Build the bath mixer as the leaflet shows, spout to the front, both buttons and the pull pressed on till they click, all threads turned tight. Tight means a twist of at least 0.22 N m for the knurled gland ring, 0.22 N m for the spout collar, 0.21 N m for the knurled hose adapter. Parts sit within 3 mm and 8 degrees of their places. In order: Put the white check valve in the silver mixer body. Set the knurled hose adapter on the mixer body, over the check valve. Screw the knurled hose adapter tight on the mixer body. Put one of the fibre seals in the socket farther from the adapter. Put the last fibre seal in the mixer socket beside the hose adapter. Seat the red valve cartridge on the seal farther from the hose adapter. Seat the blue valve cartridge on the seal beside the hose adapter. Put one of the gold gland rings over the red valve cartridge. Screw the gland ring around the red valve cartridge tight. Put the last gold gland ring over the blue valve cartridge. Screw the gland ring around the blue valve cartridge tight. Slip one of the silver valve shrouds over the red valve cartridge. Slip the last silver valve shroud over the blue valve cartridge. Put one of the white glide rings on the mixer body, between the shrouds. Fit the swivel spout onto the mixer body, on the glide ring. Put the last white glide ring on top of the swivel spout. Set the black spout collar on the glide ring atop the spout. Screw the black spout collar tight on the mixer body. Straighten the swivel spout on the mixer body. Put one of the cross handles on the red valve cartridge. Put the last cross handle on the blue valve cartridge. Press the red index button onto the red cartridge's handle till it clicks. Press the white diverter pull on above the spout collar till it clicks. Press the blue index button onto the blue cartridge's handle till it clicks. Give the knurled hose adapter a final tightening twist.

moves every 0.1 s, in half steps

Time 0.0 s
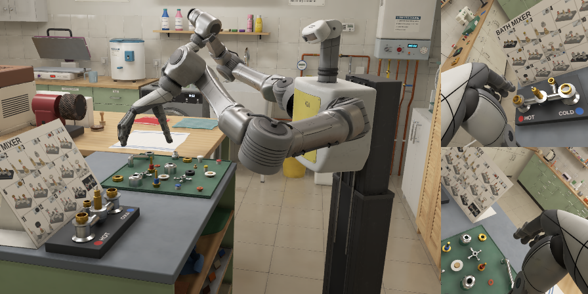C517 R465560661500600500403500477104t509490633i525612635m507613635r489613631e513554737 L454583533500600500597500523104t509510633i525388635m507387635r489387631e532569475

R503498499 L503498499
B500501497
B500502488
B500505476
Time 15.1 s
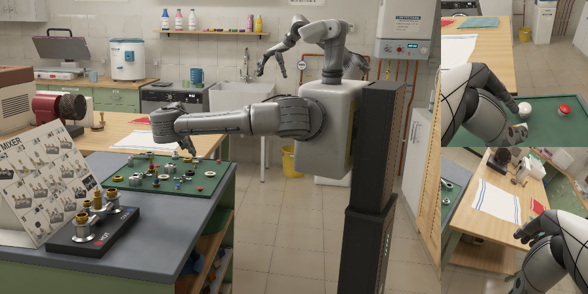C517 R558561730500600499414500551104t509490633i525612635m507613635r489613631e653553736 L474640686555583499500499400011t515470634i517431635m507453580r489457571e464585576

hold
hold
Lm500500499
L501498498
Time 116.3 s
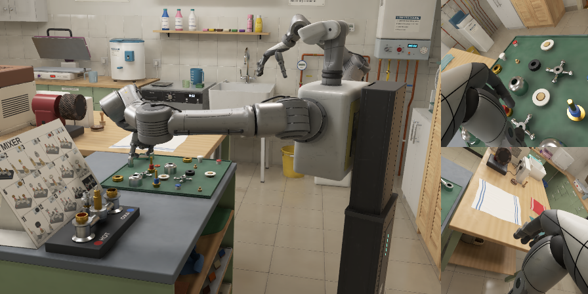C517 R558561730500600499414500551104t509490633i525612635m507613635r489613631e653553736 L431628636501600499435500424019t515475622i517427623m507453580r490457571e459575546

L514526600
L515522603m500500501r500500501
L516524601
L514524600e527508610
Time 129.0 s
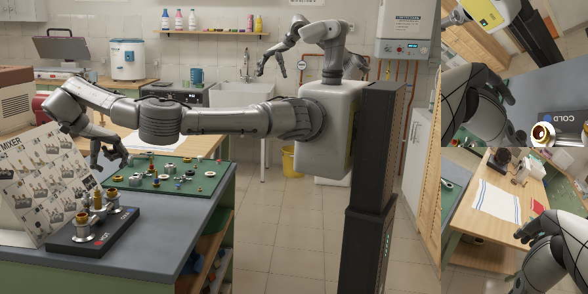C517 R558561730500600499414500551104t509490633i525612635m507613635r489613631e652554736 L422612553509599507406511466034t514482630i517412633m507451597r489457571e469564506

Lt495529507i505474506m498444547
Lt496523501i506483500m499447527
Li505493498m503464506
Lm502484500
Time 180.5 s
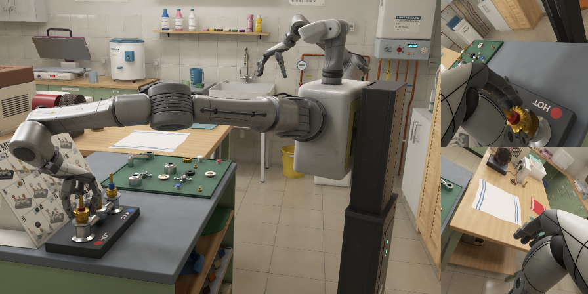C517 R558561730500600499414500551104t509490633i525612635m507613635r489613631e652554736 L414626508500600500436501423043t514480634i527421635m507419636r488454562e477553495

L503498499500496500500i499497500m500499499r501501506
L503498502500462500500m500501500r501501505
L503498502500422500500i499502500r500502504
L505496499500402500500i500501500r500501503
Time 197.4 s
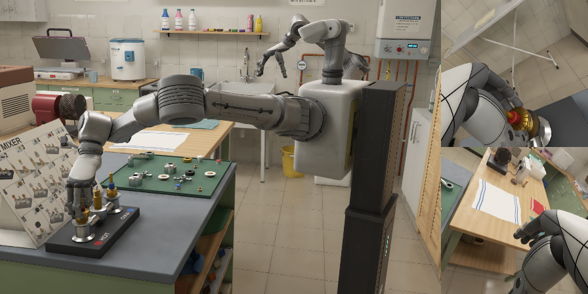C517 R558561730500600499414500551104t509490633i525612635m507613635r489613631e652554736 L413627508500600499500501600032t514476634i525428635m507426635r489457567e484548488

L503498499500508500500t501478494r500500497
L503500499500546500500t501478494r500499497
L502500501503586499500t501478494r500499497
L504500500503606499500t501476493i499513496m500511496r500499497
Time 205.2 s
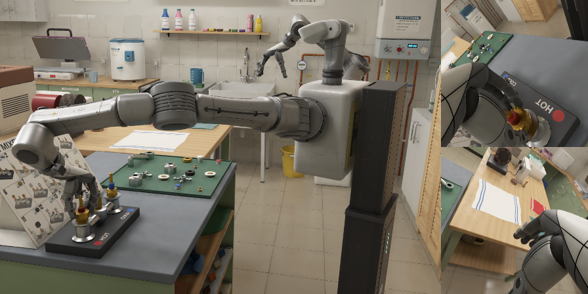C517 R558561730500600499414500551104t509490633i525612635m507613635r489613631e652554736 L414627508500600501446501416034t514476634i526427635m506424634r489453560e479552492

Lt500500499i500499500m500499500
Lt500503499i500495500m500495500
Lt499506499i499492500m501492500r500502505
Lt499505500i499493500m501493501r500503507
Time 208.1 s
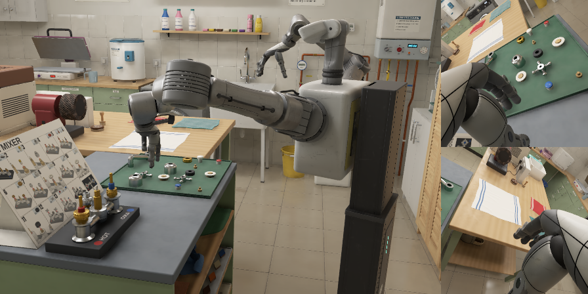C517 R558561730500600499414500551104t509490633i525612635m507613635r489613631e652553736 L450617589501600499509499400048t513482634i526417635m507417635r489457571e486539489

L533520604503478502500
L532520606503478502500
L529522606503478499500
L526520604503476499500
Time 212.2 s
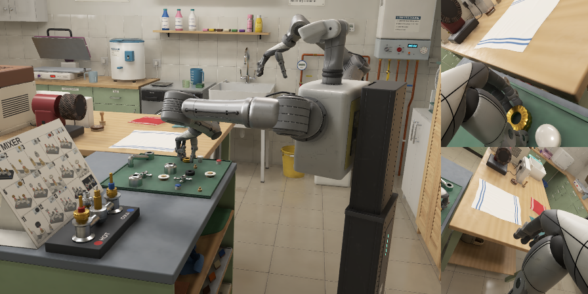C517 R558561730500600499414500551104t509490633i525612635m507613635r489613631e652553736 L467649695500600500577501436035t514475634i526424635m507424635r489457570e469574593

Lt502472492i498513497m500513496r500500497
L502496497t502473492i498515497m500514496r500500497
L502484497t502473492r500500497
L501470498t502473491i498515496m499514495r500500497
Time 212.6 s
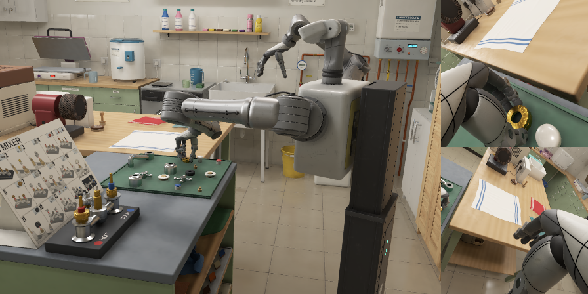C517 R558561730500600499414500551104t509490633i525612635m507613635r489613631e652553736 L467649695500600500577501436032t515473634i526425635m507425635r489456567e469573592

L501464498t502473491r500499497
L499468497t502473492r500499497
L499480497t502473492r500499497
Lt502473492
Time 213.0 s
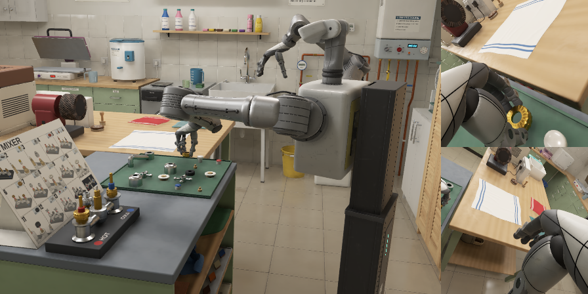C517 R558561730500600499414500551104t509490633i525612635m507613635r489613631e652553736 L467642695500600501577501436032t515473634i526426635m506425635r489455562e469569592

Lt502473491r500499498
Lt502473491
Lt502473491r499498499
L502496497t502473491
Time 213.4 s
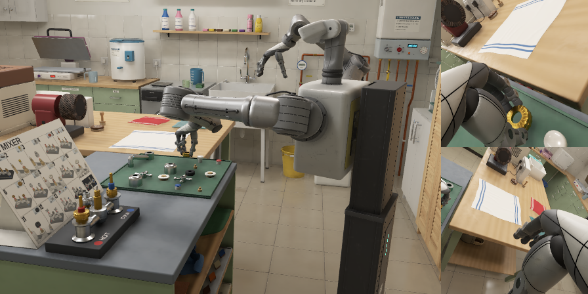C517 R558561730500600499414500551104t509490633i525612635m507613635r489613631e652553736 L467642695500600500577501436031t515473634i526425635m506425635r489454560e469569592

L500484493t501473491e500484500
L496460488500498500500t501474492
L483450466500488500500t501474492
L462460435498472499500t501474492
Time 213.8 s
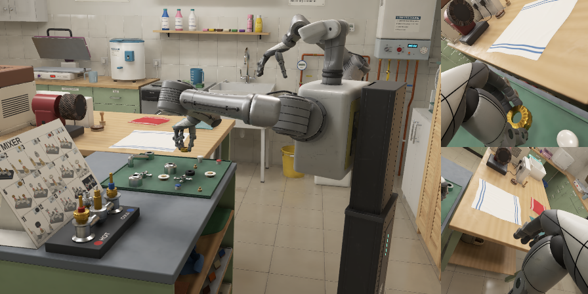C517 R558561730500600499414500551104t509490633i525612635m507613635r489613631e652553736 L465636692500600501579501439031t515473634i526425635m506425635r488453560e468564589

L448472412498464499500t501474491e480478448
L444478403500462500500t501474491e480478441
L444478403500460500500t501474492e482478440
L446478404498460499500t501474492
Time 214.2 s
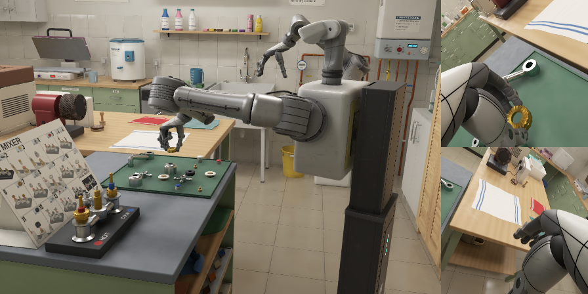C517 R558561730500600499414500551104t509490633i525612635m507613635r489613631e652553736 L452630670500600501594500467031t515473634i526425635m506425635r488453560e463559576

L449476403498460499500t501474492
L450476402498460499500t501474492
L452478398498460499500t500474492e492478439
L454478398498460499500t500474492
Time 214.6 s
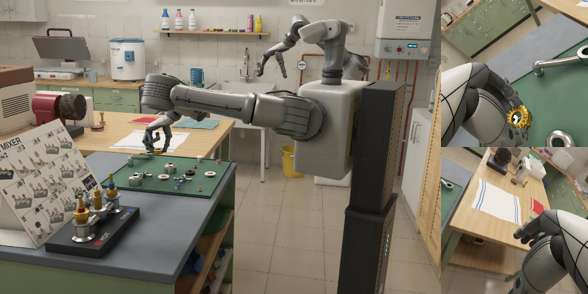C517 R558561730500600499414500551104t509490633i525612635m507613635r489613631e652554736 L441626650501600501600499495031t515473634i526425635m506425635r488453560e460556562

L457476397499460502500t500474492
L461478395497458501500t500474492
L464478394498458499500t500474492e502482443
L468478394498460499500t500474492e505480442
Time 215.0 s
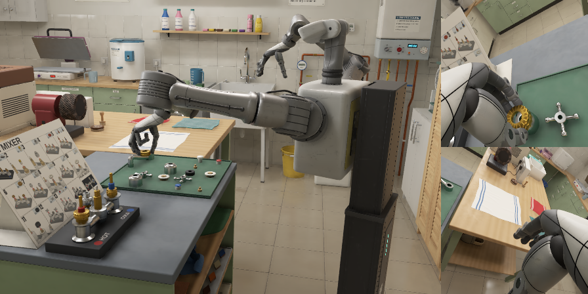C517 R558561730500600499414500551104t509490633i525612635m507613635r489613631e652554736 L433621628500600501597499525031t515473634i526425635m506425635r488453560e460552547

L471476394498460499500t500474492e507484439
L475476391498460499500t500474492e509484438
L476478389499458502500t500474492e511486439
L478478389499458502500t500474492e514486443
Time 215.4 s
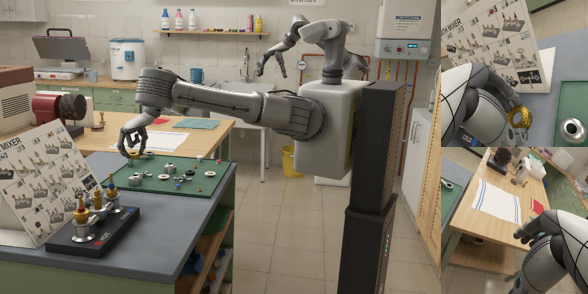C517 R558561730500600499414500551104t509490633i525612635m507613635r489613631e652554736 L427617605500600501585500553031t515473634i526425635m506425635r488453560e462548533

L483478389498460499500t499474492
L486478388498460499500t499474492
L488478388498460499500t499474492
L491478387498460499500t499474492
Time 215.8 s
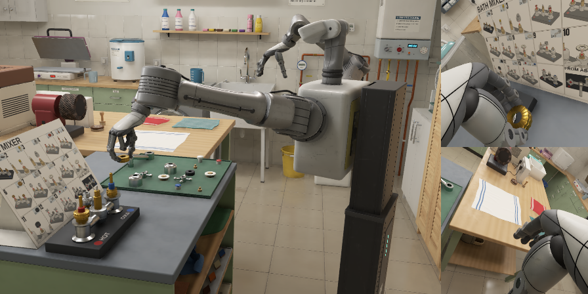C517 R558561730500600499414500551104t509490633i525612635m507613635r489613631e652554736 L424612585500600501569499573031t515473634i526425635m506425635r488453560e466546518

L495478389498460499500t499474492e527484444
L495478389498460499500t499474492
L494478394498462499500t499474492
L495484404500466500500t499474492
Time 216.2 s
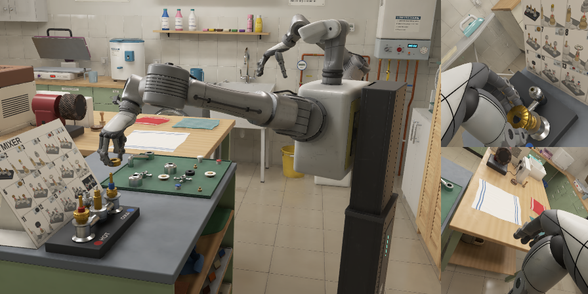C517 R558561730500600499414500551104t509490633i525612635m507613635r489613631e652554736 L422608559500600501542499591031t515473634i526426635m506425635r488453560e473543505

L499496429499474502500t499474492
L499510467t499474492
L501516491t499474492
L502516501498500499500t498474492
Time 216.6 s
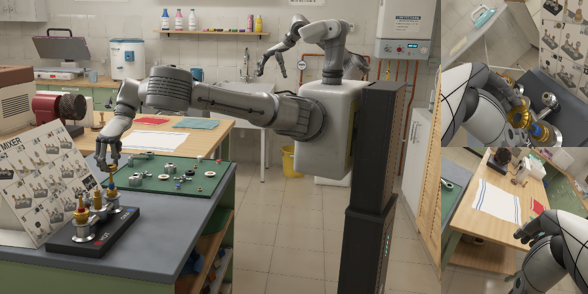C517 R558561730500600499414501551104t509490633i525612635m507613635r489613631e652554736 L422610553500600500535500594031t515473634i526426635m506425635r488453560e475544501

L502510501t498474492
Lt498474492
Lt498474492m501512496
L502498497t498474492
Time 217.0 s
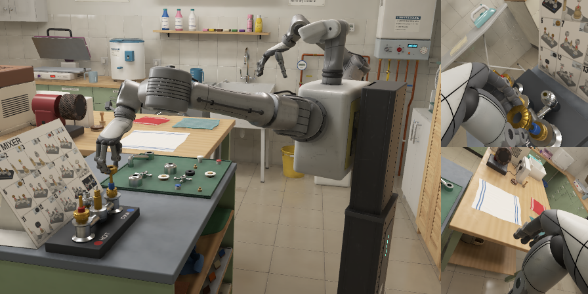C517 R558561730500600499414500551104t509490633i525612635m507613635r489613631e652554736 L422611553500600500535500594031t515473634i526426635m506425635r488453560e475544501

Lt498474492
L503500499t498474492
L502502501t498474492
L501512503t498474492
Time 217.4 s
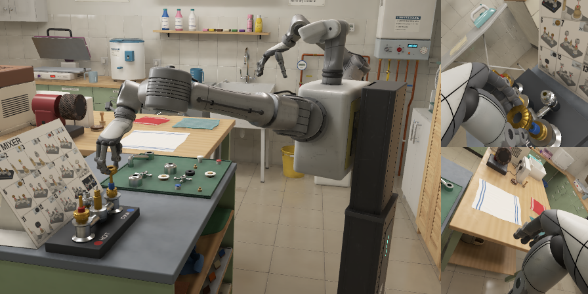C517 R558561730500600499414500551104t509490633i525612635m507613635r489613631e652554736 L422612553500600500535500594032t515473634i526426635m507425635r488453560e475544501

L502526501t498474492
L501538498t498474492
L501542498t498474492
L501534498t498474492
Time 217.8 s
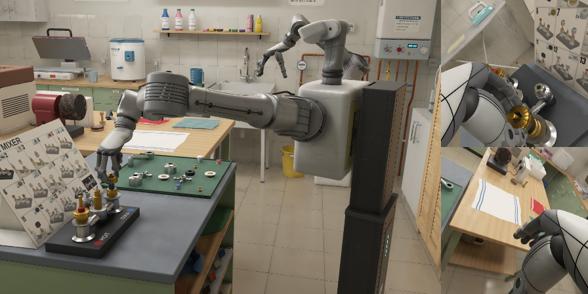C517 R558561730500600499414500551104t509490633i525612635m507613635r489613631e652554736 L422620553500600500535500594032t515473634i526426635m507425635r488453560e473547502

L503520499t498474492e495502509
L503512499t498474492
L503508499t498474492m499513495
L502506497t498474492
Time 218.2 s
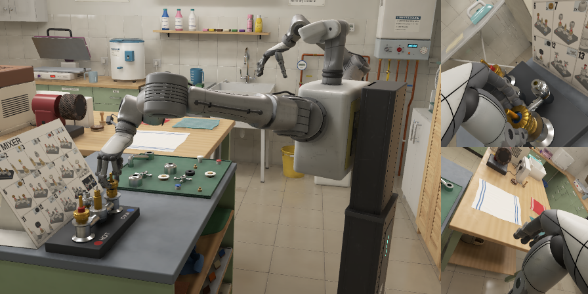C517 R558561730500600499414500551104t509490633i525612635m507613635r489613631e652554736 L422623553500600500535500594032t515473634i526426635m507425635r488453560e473548503

Lt498474492
Lt498474492
Lt498474492
Lt498474492
L501502498t499469489i498516495m500515494
L502510497t499467489i498517495
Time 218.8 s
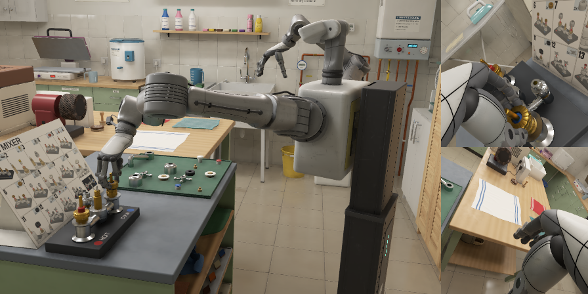C517 R558561730500600499414500551104t509490633i525612635m507613635r489613631e652554736 L422623553500600500535500594031t515473634i526426635m507426635r488453560e473548503

L502514497t499465488i498519495m499517494
L502512497t499465488m499517494
L501506498500524500500t499465487
L501502498500568500500t499465487i497518494
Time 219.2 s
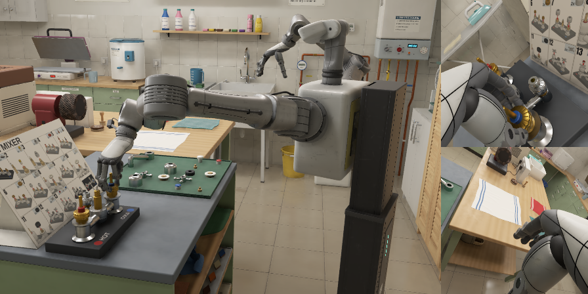C517 R558561730500600499414501551104t509490633i525612635m507613635r489613631e652554736 L422626553500600500541500591031t515474634i527427635m507427635r488453560e473549501

L502502497502600501500t499464487
L502502497503610499500t500464487
L502502497503612499500t500464487
L503502499503612499500t500464487e570482430
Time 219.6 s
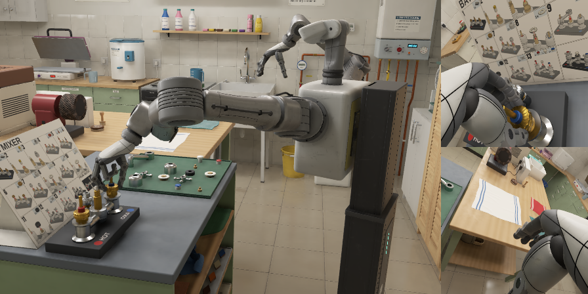C517 R558561730500600499414500551104t509490633i525612635m507613635r489613631e652554736 L422626553500600499593500537031t515474634i527427635m507427635r488453560e485549486

L503502499503612499500t500464487m500515495
L504502498501612498500t500464487
L504502498503604499500t500464487
L504502498503588499500t500464487
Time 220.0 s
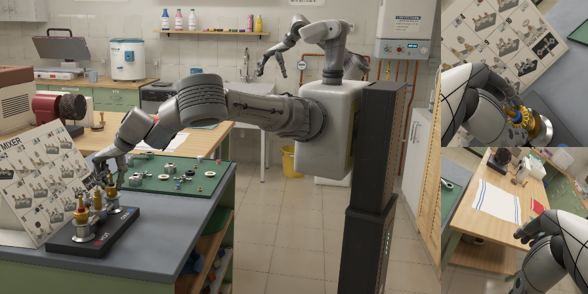C517 R558561730500600499414500551104t509490633i525612635m507613635r489613631e652554736 L422626553500600499591500459031t515474634i527427635m507427635r488453560e497545476

L502502497501576498500t500464487
L502502497501570498500t500465487m499516494
L502502497501568498500t500465487
L502502497499568497500t500465487
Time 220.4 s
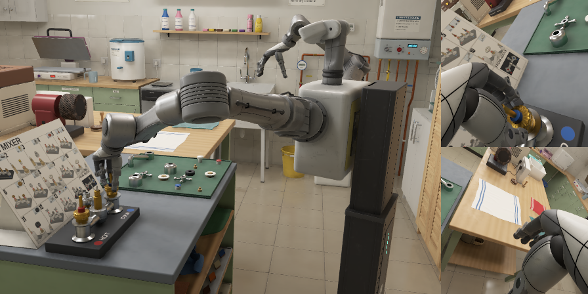C517 R558561730500600499414500551104t509490633i525612635m507613635r489613631e652554736 L422626553500600500557500418030t515473634i527427635m507427635r488453560e497544476

L502502497498570499500t500465487
L502502497498582499500t500465487e454520533
L502502497499596497500t500465487
L501502498499606497500t500466488i496519494
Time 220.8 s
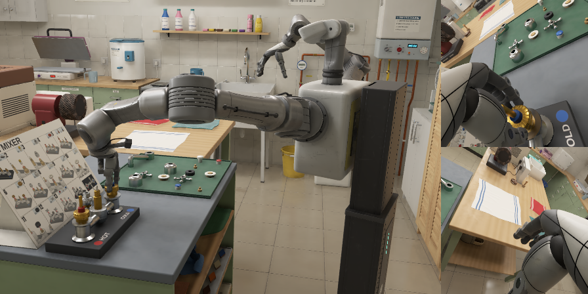C517 R558561730500600499414500551104t509490633i525612635m507613635r489613631e652554736 L422626553499600500511500401030t515473634i527426635m507426635r488453560e488547483

L503502499499610497500t500466488
L503500499497612498500t500466487
L501502498497612498500t500466487
L502502497498612499500t500466488e438524591
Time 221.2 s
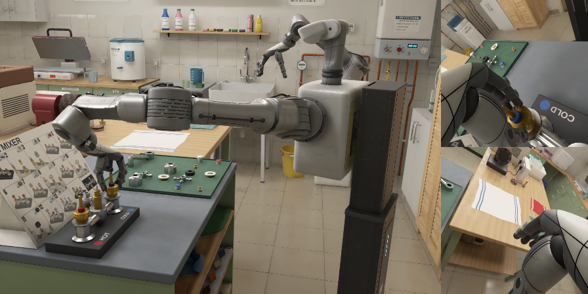C517 R558561730500600499414500551104t509490633i525612635m507613635r489613631e652554736 L422626553500600501428500431030t515473634i526426635m507426635r488453560e474555498

L502502497497608501500t499472491i498516496m500513495
L502500497497576501500t499489498i499506499m500505499
L502500497496540500500t500500499i500499500m500499500
L502500497497516501500t500500499
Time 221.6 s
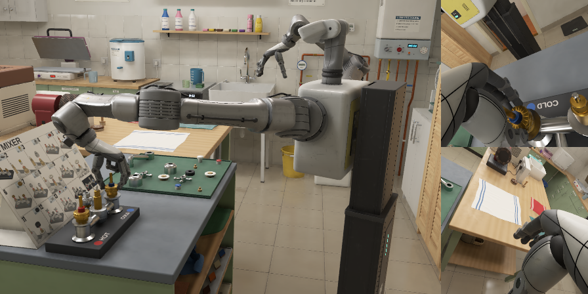C517 R558561730500600499414501551104t509490633i525612635m507613635r489613631e652554736 L422626553500600501402501478032t514474634i526426635m507426635r488453560e468558508

Li500499500m500499500
Lt500499500i500499500
Lt500501500i500497500m500498500
Lt499506500i500493500m500494500r500501503
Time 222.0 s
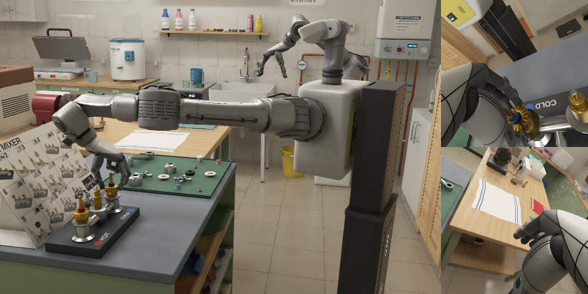C517 R558561730500600499414500551104t509490633i525612635m507613635r489613631e652554736 L422626553500600500402500482038t514476634i526422635m506423635r488453560e468558509

Lt499507500m500492500r500501505
Lt499504500i500497500m500495500r500501506
L501498498500494500500t500500501i500501500m501500500r500501506e499494506
L503500499500456500500t500498500m500502500r501501505e510490483
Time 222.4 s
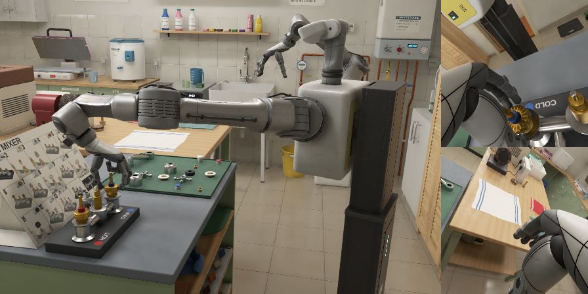C517 R558561730500600499414500551104t509490633i525612635m507613635r489613631e652554736 L422626553500600500403500477047t513481634i526418636m507418635r489455568e468557509

L503498499500414500500r501502504
L503498495500392500500
L503496495502386501500e555472421
L504496498503386502500r500500501
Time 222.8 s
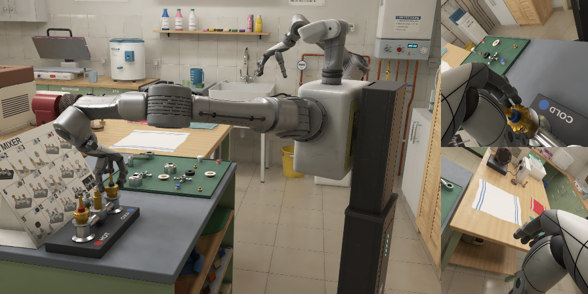C517 R558561730500600499414500551104t509490633i525612635m507613635r489613631e652554736 L422626552500600498447499415045t514480634i526419636m507419635r490457571e476553495

L504496500503388502500
L503498499502390501500
L503498499502394501500
L503498499503406502500
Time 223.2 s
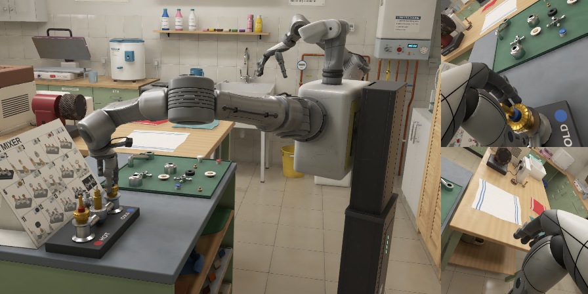C517 R558561730500600499414501551104t509490633i525612635m507613635r489613631e652554736 L422626552501600498524498403045t514480634i526419636m507419635r489456571e490547481

L504498500503422502500
L503498502502430504500
L502496504501430503500
L504496505502430501500
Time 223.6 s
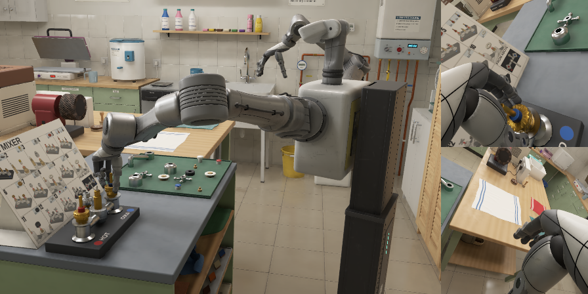C517 R558561730500600499414501551104t509490633i525612635m507613635r489613631e652554736 L422626553502600499570498429045t514480634i526419636m507419635r489456571e497545476

L503498502502430501500
L503498502501422503500
L501498503501406503500e472510518
L499498502501394503500
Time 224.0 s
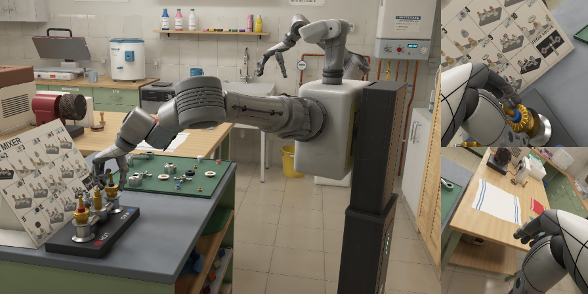C517 R558561730500600499414500551104t509490633i525612635m507613635r489613631e652554736 L422626553501600500597499475045t514480634i526419636m507419635r489456571e495547476

L499498502501390503500
L500500500499388502500e429514567
L500498500498388499500
L500496500497388498500t500497500i499504500m500504500
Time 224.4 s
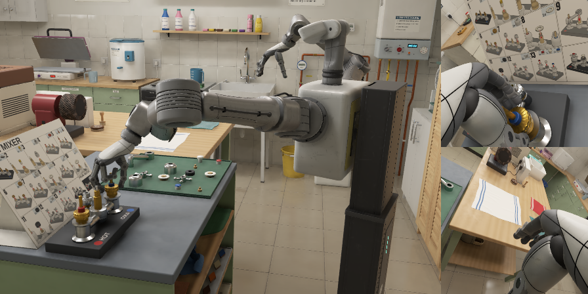C517 R558561730500600499414500551104t509490633i525612635m507613635r489613631e652554736 L422626553500600502584499554045t514480634i526419636m506419635r489456571e482550488

L501498498497390498500t501496500i499506500m500505500
L503498499497412498500m500505500
L503500499497448498500t500501500i500505500m500505500e471504543
L503498499498478499500i500505500m500505500
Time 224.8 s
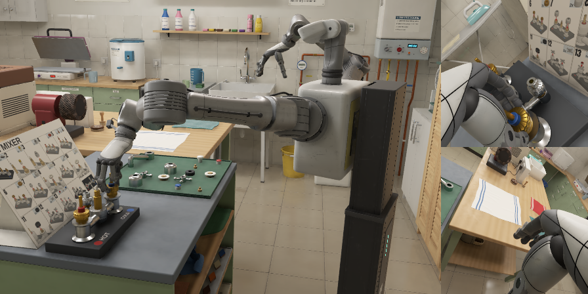C517 R558561730500600499414500551104t509490633i525612635m507613635r489613631e652554736 L421626553499600500535500594037t514478634i525426636m507424636r489456571e473552501

L504498498i500505500m500500499
Lt500493499i500503499m500504498r500500499
Lt502479496i499509497m500510496r500500497
Lt502474494i498512496m500512496
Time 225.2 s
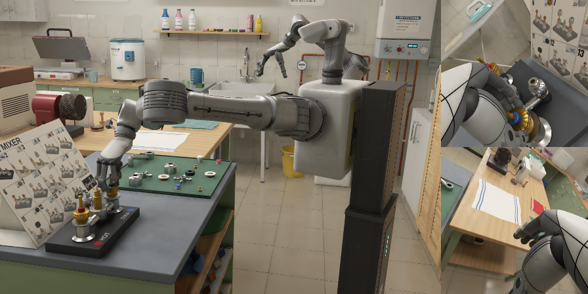C517 R558561730500600499414500551104t509490633i525612635m507613635r489613631e652554736 L421626553499600500534500594033t514476634i526428635m507426635r489456569e472552502

Lt502477494r500500497
Lt502476493i498513496m499513496r500500497
L501500498501524498500t502477493r500500497
L502500501501568498500t501477493r500500497
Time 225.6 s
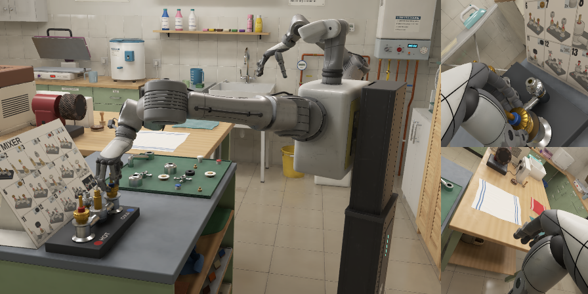C517 R558561730500600499414501551104t509490633i525612635m507613635r489613631e652554736 L421626553500600500541500591031t514475634i525429635m506427635r489456566e473552501

L503500499500600500500t502475493i498514496r500500497
L505500499502610501500t502471492i498515496m500514495r500499497
L505502499503610499500t502467489i498516495m500516494r500499497e566482425
L505502499503612499500t503466489i498517495
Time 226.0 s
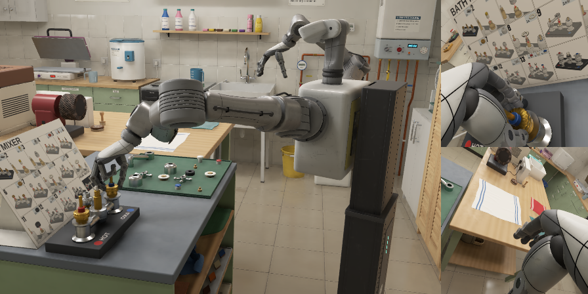C517 R558561730500600499414500551104t509490633i525612635m507613635r489613631e652554736 L421626554500600499592500538030t514475634i525430635m506427634r489455562e484550486

L505502499503614499500t502466488r500499498
L507502497501614498500t502466488
L505502496501602498500t502466488r499498499
L505504496503588499500t502466488
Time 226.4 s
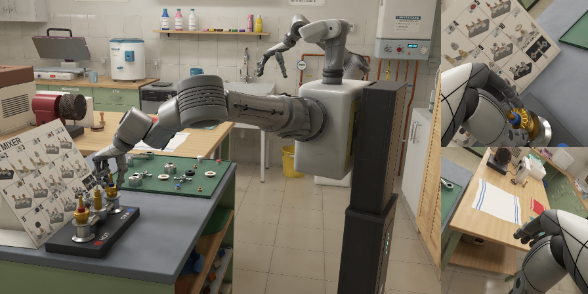C517 R558561730500600499414500551104t509490633i525612635m507613635r489613631e652554736 L422626554500600499591500459030t514475634i526430635m506427634r489454560e496546476

L504504493503576499500t502466488
L502504492501570498500t502466488
L501504494499570497500t502466488
L501504494499570497500t502467488
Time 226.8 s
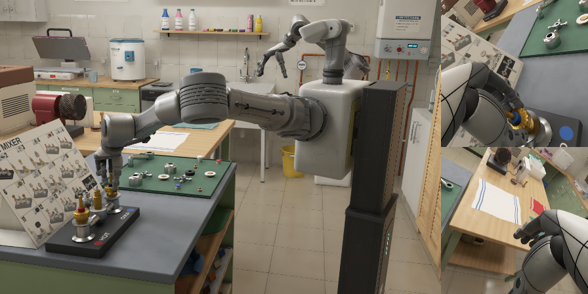C517 R558561730500600499414500551104t509490633i525612635m507613635r489613631e652554736 L423626554499600500552500414030t514475634i526430635m506427634r489453560e497545476

L500504493499574497500t502467488
L500504493497584498500t502467488
L501504494498596499500t501467488
L500504496499606497500t501467488
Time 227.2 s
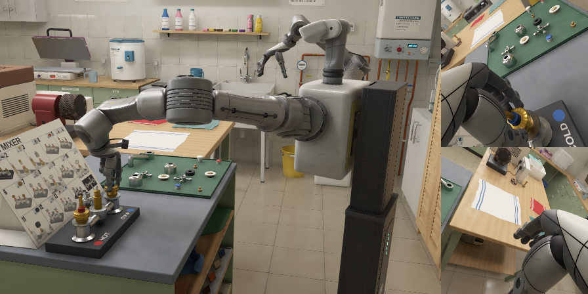C517 R558561730500600499414500551104t509490633i525612635m507613635r489613631e652554736 L423626553499600501490500401030t515474634i526430635m506427634r489453560e488548482

L499504495498612496500t501467488
L499504495497612498500t501467488e426536584
L498504496497612501500t501467488
L498504496497612501500t501467488
